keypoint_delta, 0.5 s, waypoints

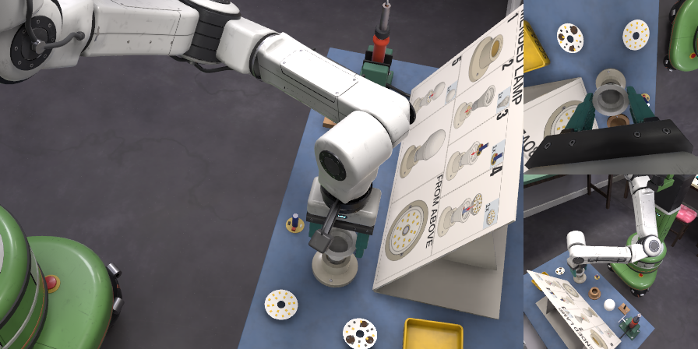R 111 1046 621, 0 100 0, -97 0 25, 57. Camera 1126, 0 82 58, 100 0 0

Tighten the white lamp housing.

R501499500442499449555499551
